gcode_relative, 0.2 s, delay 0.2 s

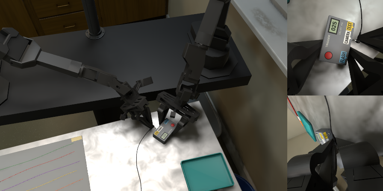R 340 156 20, 56 52 -65, -52 -39 -76, 6. L 361 214 13, 34 -40 -85, -76 -65 0, 49. Camera 808 79 861, -58 7 -81, 17 98 -3

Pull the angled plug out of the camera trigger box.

T1 G91 G1 X-0.1 Y1.8 Z1.0 A0.3 B0.1 C0.1 S1.2
T2 G91 G1 X0.0 Y0.0 Z0.0 A0.0 B0.0 C0.0 S44.4
